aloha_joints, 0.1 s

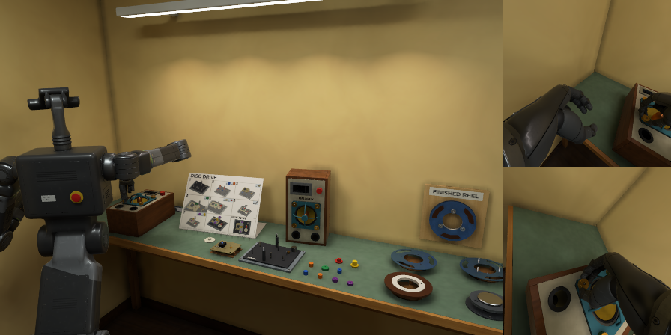R joints 90 36 -109 113 45 -59 78, 465 -82 152, 0 1 -100, 96 27 0, 14, tips 14 33 124, 24 63 125, 6 61 125, -10 42 57, -22 41 52. L joints 5 24 -10 138 25 -79 67, 404 130 221, 24 -66 -71, -94 -35 0, 29, tips 15 -25 124, 24 -68 125, 6 -69 126, -10 -40 66, -21 -39 60. Torso joints 368. Base. Camera -1505 -610 836, 96 -7 -26, -8 -100 -2
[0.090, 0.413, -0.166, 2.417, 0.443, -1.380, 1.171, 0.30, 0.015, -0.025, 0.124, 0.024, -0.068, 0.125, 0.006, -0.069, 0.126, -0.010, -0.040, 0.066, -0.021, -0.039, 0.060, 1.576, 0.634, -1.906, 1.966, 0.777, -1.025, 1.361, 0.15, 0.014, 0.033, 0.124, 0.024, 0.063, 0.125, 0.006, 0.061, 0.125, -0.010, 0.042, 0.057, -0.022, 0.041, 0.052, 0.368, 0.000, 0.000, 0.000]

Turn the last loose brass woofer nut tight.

[0.086, 0.414, -0.167, 2.413, 0.442, -1.373, 1.168, 0.30, 0.015, -0.024, 0.124, 0.024, -0.068, 0.125, 0.006, -0.069, 0.126, -0.010, -0.040, 0.066, -0.021, -0.039, 0.060, 1.523, 0.501, -1.847, 1.939, 0.756, -1.407, 1.791, 0.00, 0.017, 0.046, 0.120, 0.023, 0.055, 0.122, 0.006, 0.052, 0.121, -0.011, 0.042, 0.057, -0.022, 0.042, 0.051, 0.370, 0.000, 0.000, 0.000]
